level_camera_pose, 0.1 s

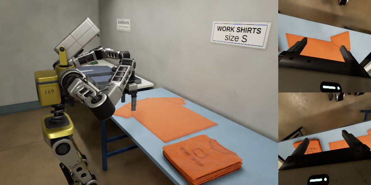R -48 419 971, 0 100 0, -49 0 87, 110. L -90 434 1304, 0 100 0, -49 0 87, 110. Base. Camera 724, 1 34 94, 100 -2 0
R488605493500600500451500587110 L477609576500600500451500587110 B500500500

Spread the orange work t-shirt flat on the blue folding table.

L478609576500600500451500587110 B500500514
